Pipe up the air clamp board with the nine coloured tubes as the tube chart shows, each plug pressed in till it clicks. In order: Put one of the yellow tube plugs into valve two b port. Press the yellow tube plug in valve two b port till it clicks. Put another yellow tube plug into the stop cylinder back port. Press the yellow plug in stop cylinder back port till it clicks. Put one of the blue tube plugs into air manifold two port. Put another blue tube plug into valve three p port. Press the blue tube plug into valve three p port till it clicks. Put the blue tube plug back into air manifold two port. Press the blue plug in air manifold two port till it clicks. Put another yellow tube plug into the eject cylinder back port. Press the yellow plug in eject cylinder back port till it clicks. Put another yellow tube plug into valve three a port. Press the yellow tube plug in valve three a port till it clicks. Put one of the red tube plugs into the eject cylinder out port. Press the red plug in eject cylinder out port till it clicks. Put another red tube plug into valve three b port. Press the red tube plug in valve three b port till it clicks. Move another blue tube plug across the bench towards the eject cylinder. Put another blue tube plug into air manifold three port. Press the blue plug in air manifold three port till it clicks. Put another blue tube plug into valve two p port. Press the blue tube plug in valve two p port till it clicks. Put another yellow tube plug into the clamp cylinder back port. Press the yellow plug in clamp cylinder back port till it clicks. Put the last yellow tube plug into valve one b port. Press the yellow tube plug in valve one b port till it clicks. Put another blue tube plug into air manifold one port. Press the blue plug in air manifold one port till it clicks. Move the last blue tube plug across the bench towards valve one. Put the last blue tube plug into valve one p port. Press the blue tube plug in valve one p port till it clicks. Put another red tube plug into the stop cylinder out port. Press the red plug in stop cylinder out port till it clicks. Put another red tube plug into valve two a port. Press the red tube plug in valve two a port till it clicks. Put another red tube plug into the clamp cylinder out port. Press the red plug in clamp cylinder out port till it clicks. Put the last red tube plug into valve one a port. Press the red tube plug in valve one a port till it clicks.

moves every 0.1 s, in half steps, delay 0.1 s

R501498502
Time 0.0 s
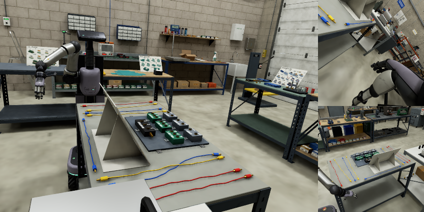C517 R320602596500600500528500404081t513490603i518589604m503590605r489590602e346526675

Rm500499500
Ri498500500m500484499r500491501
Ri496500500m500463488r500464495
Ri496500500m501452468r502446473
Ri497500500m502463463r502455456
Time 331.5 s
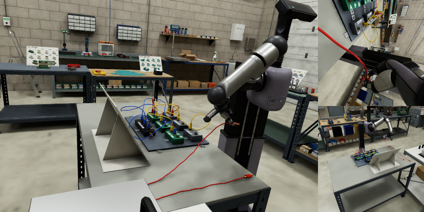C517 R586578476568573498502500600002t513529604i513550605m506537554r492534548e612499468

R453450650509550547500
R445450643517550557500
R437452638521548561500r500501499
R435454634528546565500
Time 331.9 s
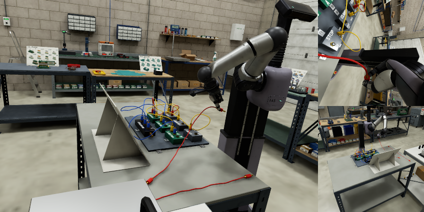C517 R576570500543589485531500595003t512529604i513550605m506538552r492535548e614490475

R437458633535544565500
R441470627539540565500
R440488613544538565500
R445518568549536562500
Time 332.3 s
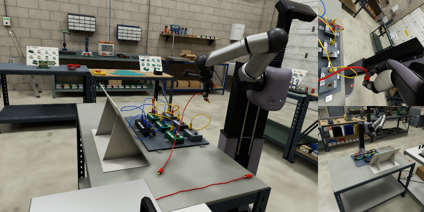C517 R565565522505600496555500584003t512529604i513550605m506538552r492536547e614491474

R453554498553534562500
R477588444557534560500
R506612422558532558500
R524622435551528550500
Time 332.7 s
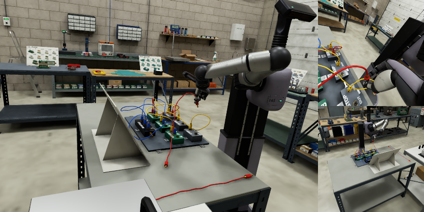C517 R556574523473592529571499570003t512529604i513550605m506538552r492536547e615508463

R529618460540522537500
R520600482527514524500
R511576494
R506550499505504504500
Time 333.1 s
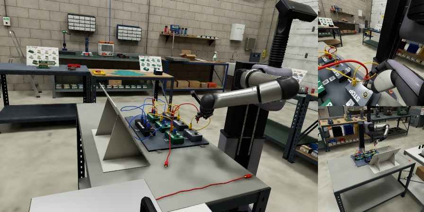C517 R560592517460575553579499561003t512529604i513550605m506538552r492536547e625534457

R503528501
R503512501
hold
hold
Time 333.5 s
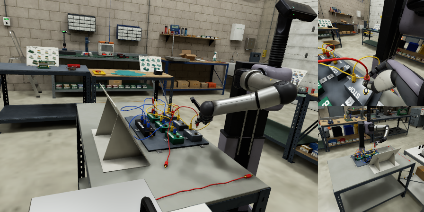C517 R560598516460574554580499560003t512529604i513550605m506538552r492536547e625539457

hold
R503506501
R503516501499500503500
R503526501
R503530501
R503528501
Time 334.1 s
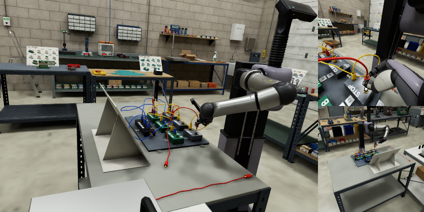C517 R560600516459574554580500560003t512529604i513550605m506538552r492536547e625540457

R503522501
R501518502
R501514502
R501510502497500499500
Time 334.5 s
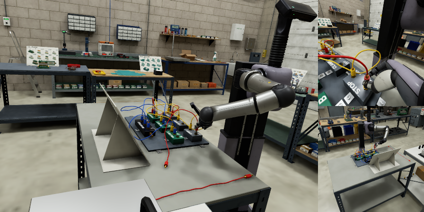C517 R560604516459574554580501560003t512529604i513550605m506538552r492536547e624542457

R501504502491500496500t502513496r500501500
R501502502478498484500
R498498505465498473500
R497498506457498466500
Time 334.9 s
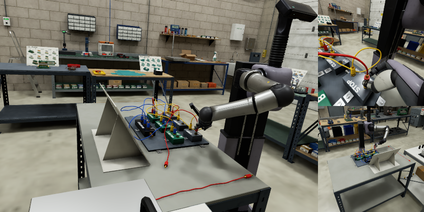C517 R560606516461577550580501560003t513529604i513550605m506538552r492536547e622541456

R495498507452500465500
R497498506451500463500
R497500506453500466500
R500500504466498475500
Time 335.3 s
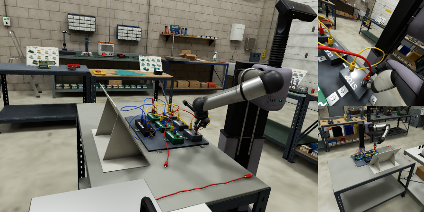C517 R560605517478594528580501560003t514529604i513550605m506538552r492536547e608528457

hold
hold
hold
hold
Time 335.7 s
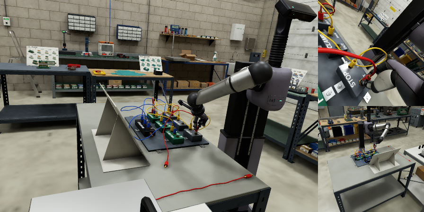C517 R560606517488598514579501561003t514529604i513550605m506538552r492536547e599522459

hold
hold
hold
hold
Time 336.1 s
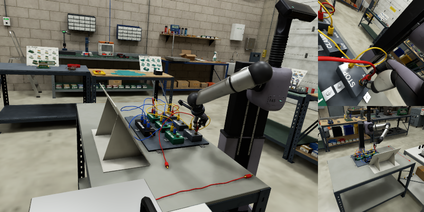C517 R560606517488598514579501561003t514529604i513550605m506538552r492536547e599522459

hold
R503502501t500516494i503485495
R502504499t501522490i504479491m500500501
R502508499t501523490i504478490
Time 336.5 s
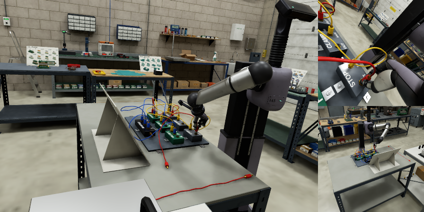C517 R560606517488598514579501561002t514529604i514550605m506538552r492536547e599522459

R502512499t501524489i503477489
R502514499t502523490i504477489
R500516500
hold
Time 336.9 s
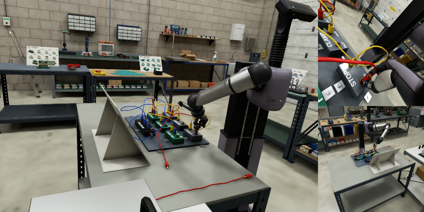C517 R560607517488598514579501561002t512530604i514550605m506538553r492536547e598523459

R502508499
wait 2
R502502499t502512496i501488496
R503498501t499500500i500499500
R503498501t500498500i500501500
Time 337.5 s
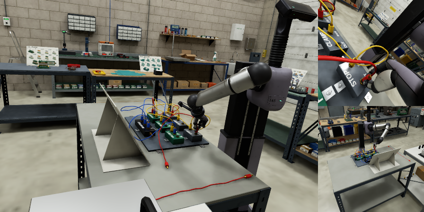C517 R560607517488598514579501561002t512530604i514550605m506538553r492536547e598523459

R503496501t500497500i500503500
R502490499t500497500i500503500
R502482499t501495500i500505500m500499502r500499502
R502476499502502499500i499504500m500499505r500499504
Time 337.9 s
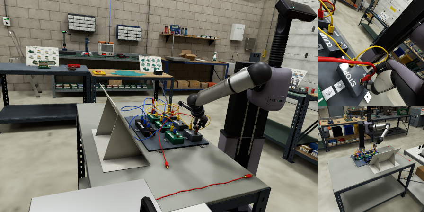C517 R560607517489598514579501561007t512526604i514554605m506538553r492536547e598523459

R503476501m500498506r500499504
R500480500t500498500m500499506r500499505
R500486500499500498500i499500500m500500504r500499504
Rm500500502r500499504
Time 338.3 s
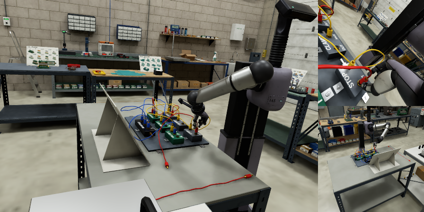C517 R560603517489598514580500560012t512522604i513557605m506536560r492535552e600521459

Rm500500502
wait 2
R504498503t500508500i500495500
Rt500509500
Rt500504500i500495500
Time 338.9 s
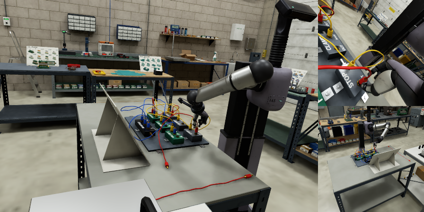C517 R560603517490599514580500560011t512523604i513556605m506536562r492534555e599521460

Rt500503500i500495500
R501500502499500498500t501500500i500498500
Rt501508498i501491497m500501499r500500499
R501506502t500501500i500497499m500501500r500499500
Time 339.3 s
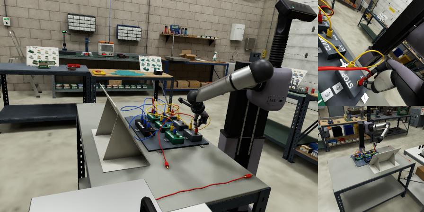C517 R560602517490599514580500560002t512529604i513550606m506536562r492534555e599521460

R503512501t501508497i502490497m500500499r500500499
R503522501498500501500t502515494i503484494m500500497r500500498
R503530501t502519492i504481491
R500534500r500500498
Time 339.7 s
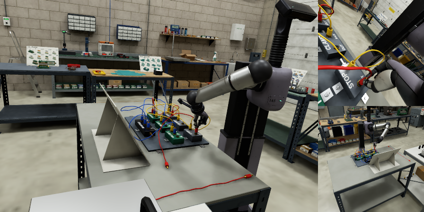C517 R560603517491599514580499560000t514531603i515546604m506536561r492534554e598521460

R497534499m500500497r500500498
Rr500500498
Rm500500497r500500498
R497516499m500500497r500500498
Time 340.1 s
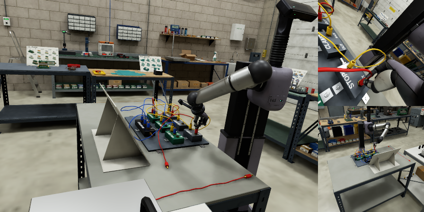C517 R560605517490599513580500561000t513531603i514545604m506537557r492534552e598522460

R496502497
R499500498m500500498r500500498
R499500498
Rt502519492i504481491m500501498r500501498
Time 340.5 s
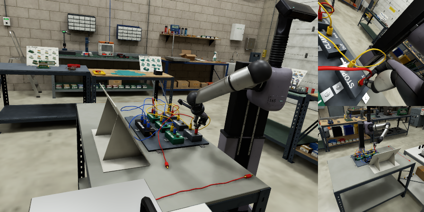C517 R560605517490599513580500560000t513532603i514546604m506537554r492534549e598522460

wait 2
R502500499t502517493i503483492m500500501
R503498501t501507497i501494497r500499503
R503498501499500498500t500495500i499506500m499500505r500498505
R503496501t499491501i498510501m499499506r500498506
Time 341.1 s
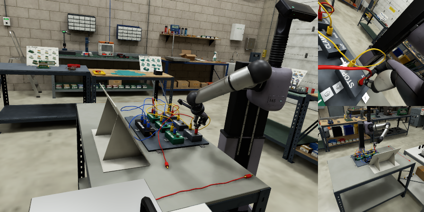C517 R560604517490599513580500560000t513531603i514546604m506538554r492534549e598521460

R510480490t499490501i498511501r500499505
R519460476i499507501r500501504e544478497
R525428466495502498500t500497500i500502500m500500502r500501502e554460503
R518404457489508492500m500500502
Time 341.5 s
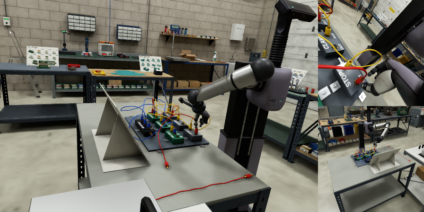C517 R562600515491599513580499560012t512522604i512557605m505537559r492533555e601519460

R483406439479516486500
R444426416469522480500m500500502
R414456398463526477500
R400478388455530474500
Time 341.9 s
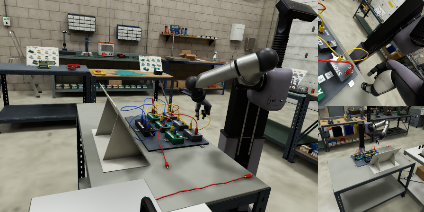C517 R558586503500600500585500553012t512522604i513556605m505537561r492534555e603510463

R398494384450532474500
R398502384447534476500
R401516385444534480500
R403532386443534483500
